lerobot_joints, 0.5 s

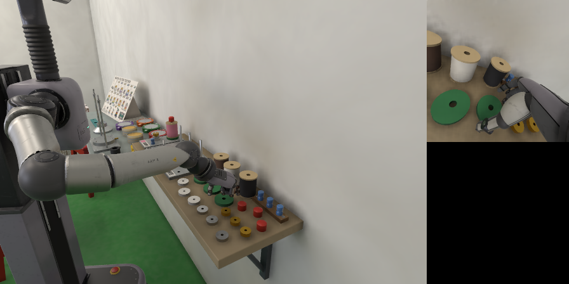R joints 71 63 99 100 -116 -45 56, 569 -179 29, 3 34 -94, 100 -8 0, 49, tips 13 -2 105, 13 81 105, 5 37 62, -9 33 55. Torso joints 760. Base. Camera 491 -835 462, 7 92 -38, 100 -7 -1
{"j1.pos": 71.3, "j2.pos": 62.6, "j3.pos": 98.8, "j4.pos": 99.6, "j5.pos": -115.7, "j6.pos": -44.7, "j7.pos": 55.5, "grip.pos": 60, "thumb_x.pos": 13.0, "thumb_y.pos": -2.3, "thumb_z.pos": 104.7, "index_x.pos": 12.7, "index_y.pos": 81.1, "index_z.pos": 105.4, "middle_x.pos": 5.3, "middle_y.pos": 36.8, "middle_z.pos": 62.1, "ring_x.pos": -8.6, "ring_y.pos": 33.5, "ring_z.pos": 55.3, "t1.pos": 759.5, "forward.pos": 0.0, "left.pos": 0.0, "turn_left.pos": 0.0}

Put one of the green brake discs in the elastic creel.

{"j1.pos": 69.9, "j2.pos": 62.3, "j3.pos": 97.7, "j4.pos": 99.0, "j5.pos": -118.1, "j6.pos": -42.7, "j7.pos": 57.7, "grip.pos": 48, "thumb_x.pos": 13.0, "thumb_y.pos": 4.6, "thumb_z.pos": 104.7, "index_x.pos": 12.8, "index_y.pos": 73.1, "index_z.pos": 105.5, "middle_x.pos": 5.3, "middle_y.pos": 36.8, "middle_z.pos": 62.2, "ring_x.pos": -8.6, "ring_y.pos": 33.4, "ring_z.pos": 55.3, "t1.pos": 759.5, "forward.pos": 0.0, "left.pos": -0.3, "turn_left.pos": 0.0}
